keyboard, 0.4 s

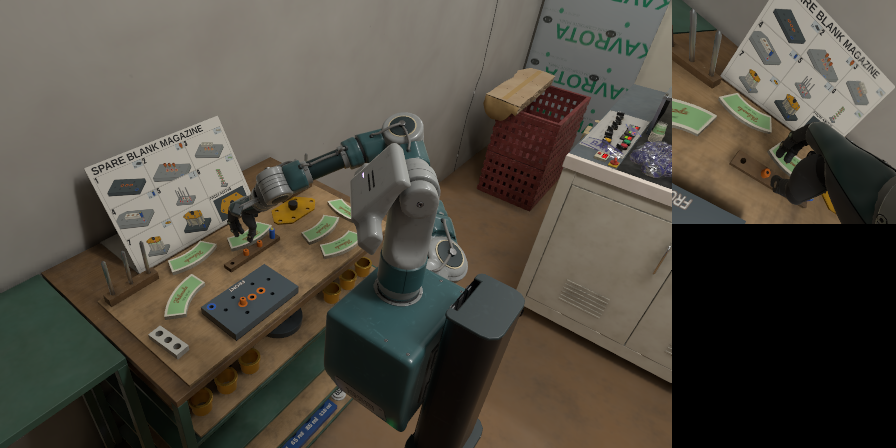R -200 838 1020, 0 100 0, -77 0 64, 25, tips 15 27 124, 24 67 125, 6 68 126, -10 40 65, -21 39 59. Base. Camera 936, 3 61 79, 100 -5 0

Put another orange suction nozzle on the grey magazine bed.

> f15 w3 x1 little 0 0 1
